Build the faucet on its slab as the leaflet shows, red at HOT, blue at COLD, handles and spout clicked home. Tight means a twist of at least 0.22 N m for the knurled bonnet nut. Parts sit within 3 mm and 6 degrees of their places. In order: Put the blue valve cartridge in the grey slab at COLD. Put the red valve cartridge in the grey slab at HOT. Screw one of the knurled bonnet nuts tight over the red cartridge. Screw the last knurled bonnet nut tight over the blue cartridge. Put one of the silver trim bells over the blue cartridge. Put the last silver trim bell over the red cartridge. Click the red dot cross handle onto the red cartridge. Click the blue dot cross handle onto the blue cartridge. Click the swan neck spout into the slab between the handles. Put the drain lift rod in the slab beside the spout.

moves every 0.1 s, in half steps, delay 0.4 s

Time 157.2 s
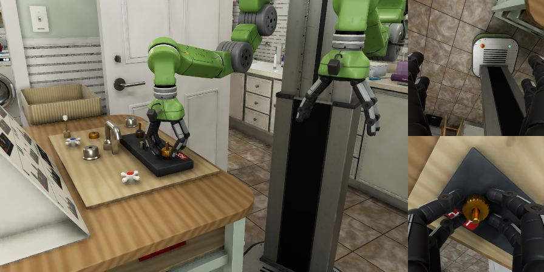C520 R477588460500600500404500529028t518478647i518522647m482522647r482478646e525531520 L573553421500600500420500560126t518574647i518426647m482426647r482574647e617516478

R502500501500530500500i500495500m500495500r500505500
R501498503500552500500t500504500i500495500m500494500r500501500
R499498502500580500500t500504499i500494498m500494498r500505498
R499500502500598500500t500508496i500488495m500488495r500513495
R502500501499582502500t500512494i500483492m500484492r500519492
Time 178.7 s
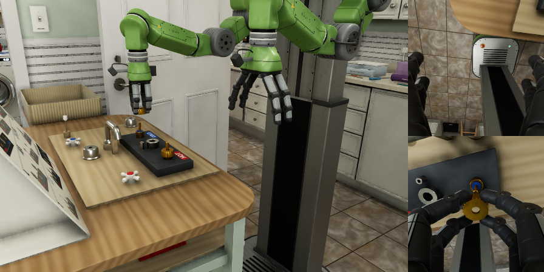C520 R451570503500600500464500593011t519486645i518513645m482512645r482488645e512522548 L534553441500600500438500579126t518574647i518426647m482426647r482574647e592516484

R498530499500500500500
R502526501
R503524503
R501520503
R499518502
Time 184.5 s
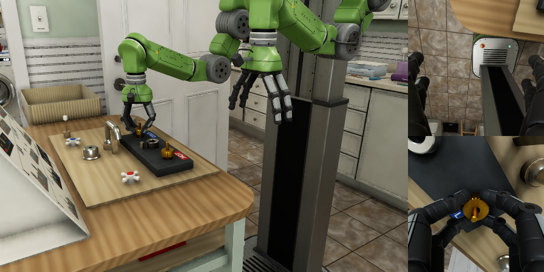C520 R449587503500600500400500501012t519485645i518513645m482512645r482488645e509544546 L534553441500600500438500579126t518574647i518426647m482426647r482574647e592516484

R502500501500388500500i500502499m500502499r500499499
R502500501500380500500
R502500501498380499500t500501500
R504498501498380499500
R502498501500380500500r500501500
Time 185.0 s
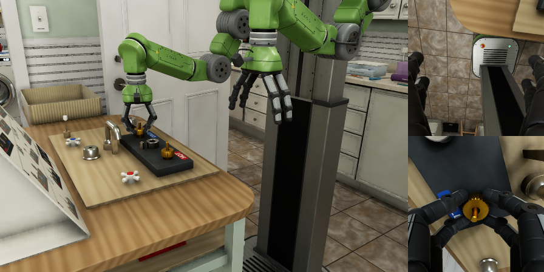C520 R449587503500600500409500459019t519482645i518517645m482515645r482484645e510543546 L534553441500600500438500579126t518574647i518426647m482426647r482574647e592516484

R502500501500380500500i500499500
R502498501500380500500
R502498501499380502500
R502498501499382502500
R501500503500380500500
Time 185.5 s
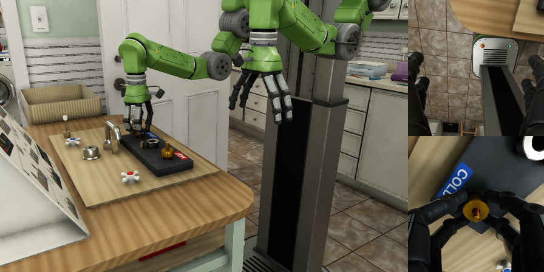C520 R449587503500600500495500400019t519482645i518518644m482516645r482483645e510541547 L534553441500600500438500579126t518574647i518426647m482426647r482574647e592516484

R502498501500380500500
R502498501500380500500
R502498501500380500500
R501500503500380500500
R502500501497380501500
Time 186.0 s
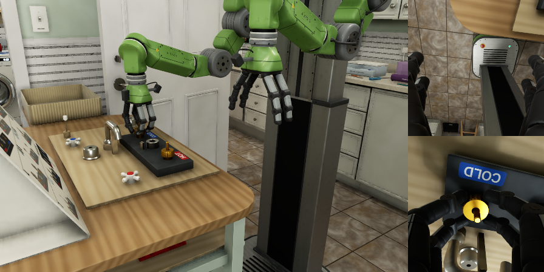C520 R449587503500600500587500450019t519482645i518517644m482516645r482484645e510538547 L534553441500600500438500579126t518574647i518426647m482426647r482574647e592516484

R502498501497380501500
R501498503500380500500
R501498503500380500500
R502498501499380502500
R502498501499380502500
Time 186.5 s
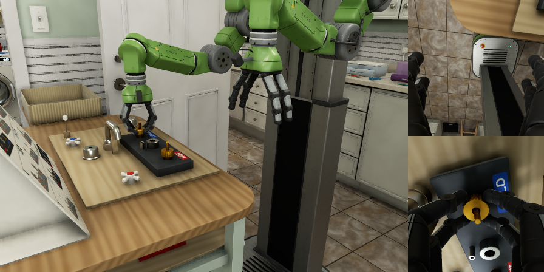C520 R449587503500600500590500544019t519482645i518517645m482516645r482484645e511536547 L534553441500600500438500579126t518574647i518426647m482426647r482574647e592516484

R502500501500380500500
R500498500500380500500
R501498503500380500500
R502498501498382499500m500499501
R502500501498412499500e502480501 Le500502500
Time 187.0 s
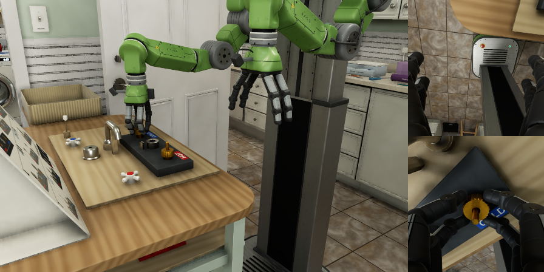C520 R449587503500600500501500600019t519482645i518517645m482516645r482484645e511532548 L534553441500600500438500579126t518574647i518426647m482426647r482574647e592516484

R501500503500458500500
hold
Rm500499499
R500498500499500502500t500498501i500504502m500502501r500497502
R502498501499504502500t500502501i500499502r500501502
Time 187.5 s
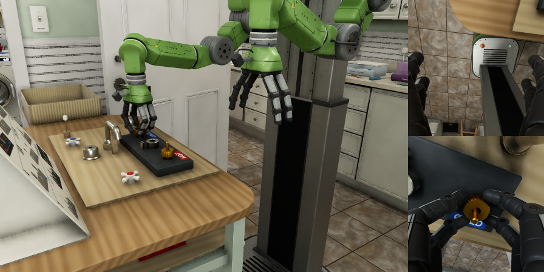C520 R449587503500600500414500552019t519482645i518517645m482516646r482484645e511527548 L534553441500600500438500579126t518574647i518426647m482426647r482574647e592516484

R502498501500510500500
R502500501500524500500t500504500i500496500r500504500
R502500501500542500500t500504500i500495500m500501500r500505500
R502498501500568500500t500502500i500495500r500501500
R502498501500594500500t500502499i500496498m500495498r500504498
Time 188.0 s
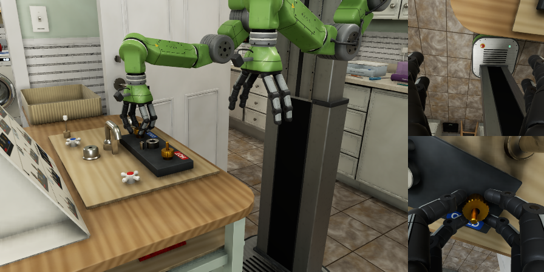C520 R449587503500600500414500551021t519482646i518519646m482517646r482482646e512527548 L534553441500600500438500579126t518574647i518426647m482426647r482574647e592517484

R501500503500590500500t500508496i500488494m500486495r500513494
R501500503500566500500t500513494i500480490m500478491r500521490
R502498501500546500500t500514494i500479490r500522490
R502496501500540500500t500510496i500483493m500486495r500519492
R502496501500538500500t499507497i500487495m500490496r500515494
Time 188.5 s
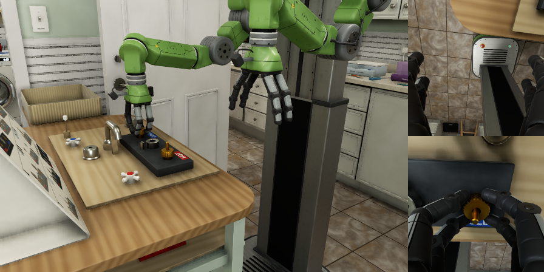C520 R449587503500600500449500586013t519485646i518515647m482518646r482486647e511529548 L534553441500600500438500579126t518574647i518426647m482426647r482574647e592517484

R502496501499538502500i500486495m500489496
R502496501499558502500
R502498501500588500500i500486494
R502498501500608500500
R502498501500614500500t499508497i500485494m500487495r500516493
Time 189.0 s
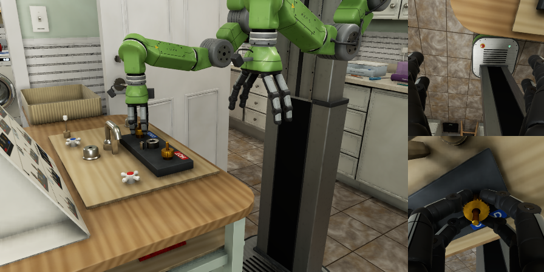C520 R449587503500600500497500600008t519488645i518513645m482513645r482488646e511531548 L534553441500600500438500579126t518574647i518426647m482426647r482574647e592517484

R502498501500616500500t499510496i500483492m500485494r500519491
R502498501500616500500t499511495i500481491m500483492r500521490
R502498501500616500500t499512495i500480490m500482492r500522489
R502496501500616500500t499513494i500479490m500481491
R502496501500616500500m500481492
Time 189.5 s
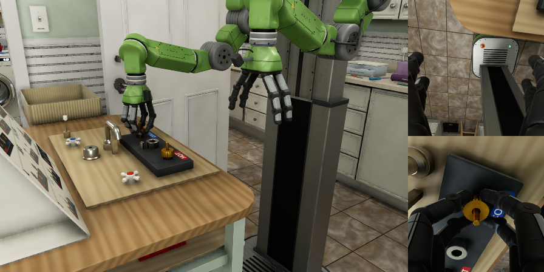C520 R449587503500600500574500567009t519488645i518513646m482513645r482488646e511534548 L534553441500600500438500579126t518574647i518426647m482426647r482574647e592517484

R502496501500616500500
R502496501500616500500
R502498501501616498500
R502498501500616500500
R502496501500616500500
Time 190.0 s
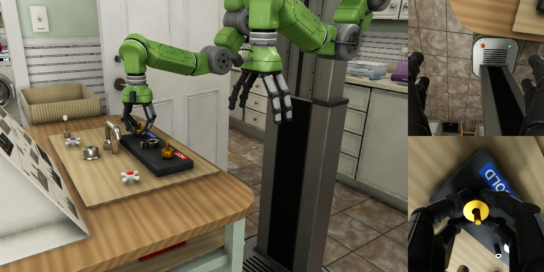C520 R449588503500600500595500469007t519489645i518512645m482512645r482488646e511538547 L534553441500600500438500579126t518574647i518426647m482426647r482574647e592517484

R502496501500616500500
R502498501500616500500
R502498501500616500500
R502496501500616500500
R502498501500616500500
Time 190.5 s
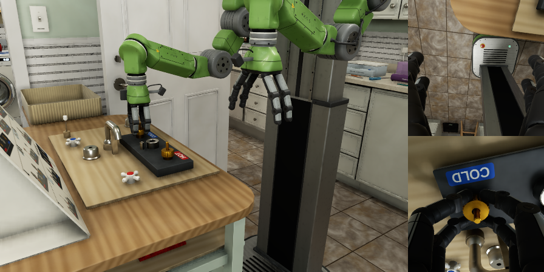C520 R449588503500600500519500402007t519489645i518512645m482512645r482488646e510541547 L534553441500600500438500579126t518574647i518426647m482426647r482574647e592517484

R502498501500616500500
R502496501498616499500
R502498501498616499500
R502498501500588500500
R502496501500542500500t499512495i500480491
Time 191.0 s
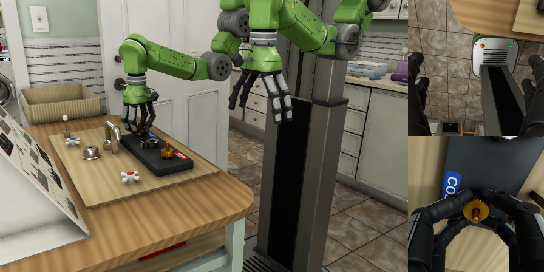C520 R449588503500600500424500435007t519489645i518512645m482512645r482488646e510543547 L534553441500600500438500579126t518574647i518426647m482426647r482574647e592517484

Rt499510496i500484493m500485493r500519491
Rt499507497i501487495m501488495r501516493
Ri501486494
Rt499508497
hold
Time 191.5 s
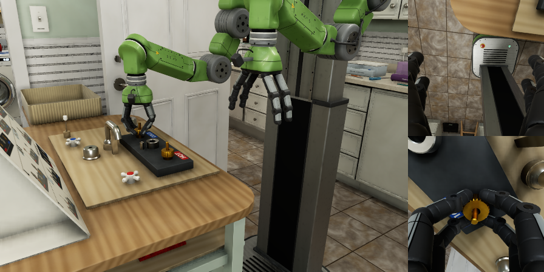C520 R449588503500600500400500501007t519489645i518512646m482512645r482488646e510544547 L534553441500600500438500579126t518574647i518426647m482426647r482574647e592517484

R502496501
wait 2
Rt499506498i500490496m500491497r500512495
R502496501500498500500t500502499i500497499m500497499r500504499
R502496501500492500500t500499500i500501500m500501500r500499500
R502496501500478500500t500499500i500501500m500501500r500499500
R502496501500440500500t500498500i500501500m500502500r500499500
R502496501500402500500t500497499i500502499m500502499r500498499
R502498501500384500500t499493500i500506499m500507500r500494499
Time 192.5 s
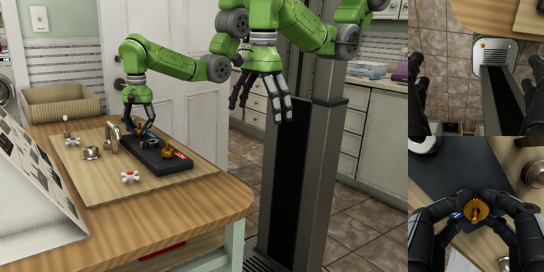C520 R449587503500600500400500498011t519487646i518514647m482514646r482486647e510544547 L534553441500600500438500579126t518574647i518426647m482426647r482574647e592517484

R502498501500380500500t499492500i500507499m500508500r500493499
R502500501500380500500t499494501i500505501r500494500
R500500500500380500500t500498501i500502501m500502501r500497501
R502500501500380500500
R502498501498380499500
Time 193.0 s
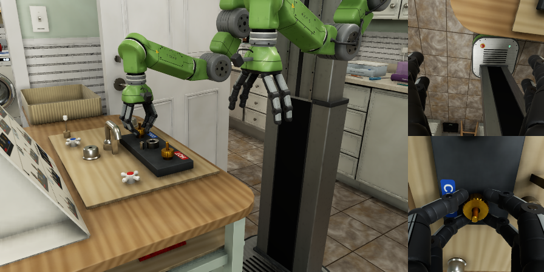C520 R449587503500600500434500425023t519480646i518520646m482520646r482481646e510543547 L534553441500600500438500579126t518574647i518426647m482426647r482574647e592517484

R501498503500380500500m500499500r500501500
R501498503500380500500
R502498501500380500500
R502498501499380502500
R502500501500380500500
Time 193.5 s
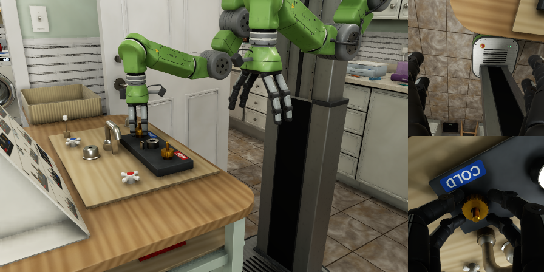C520 R449587503500600500537500407028t519478647i518522647m482522647r482478647e510540547 L534553441500600500438500579126t518574647i518426647m482426647r482574647e592517484

R501500503500380500500
R501498503498380499500
R502498501498380499500
R502498501500380500500
R501498503499380502500
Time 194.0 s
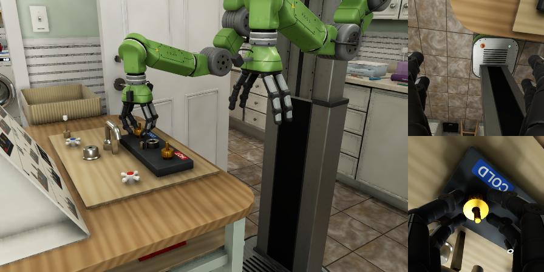C520 R449587503500600500599500490027t519478647i518522647m482522647r482478647e510537547 L534553441500600500438500579126t518574647i518426647m482426647r482574647e592517484

R502498501499380502500
R504500501500378500500
R502500501500380500500
R501498503498380499500
R501498503498380499500
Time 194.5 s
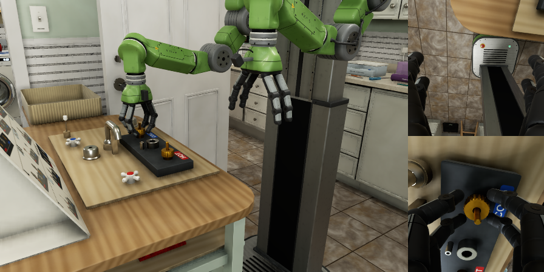C520 R449587503500600500554500584027t519478647i518522647m482522647r482478647e511534547 L534553441500600500438500579126t518574647i518426647m482426647r482574647e592517484

R501498503499380502500
R502498501499380502500
R502498501500388500500
R502500501500428500500
R502500501500472500500
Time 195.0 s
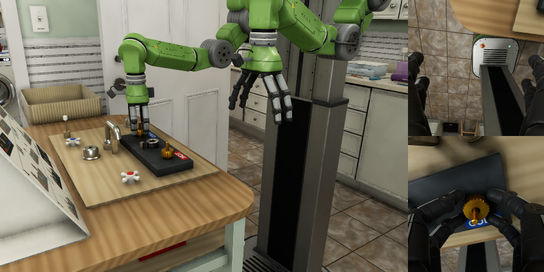C520 R449587503500600500450500586027t519478647i518522647m482522647r482478647e511531548 L534553441500600500438500579126t518574647i518426647m482426647r482574647e592517484

hold
hold
hold
hold
hold
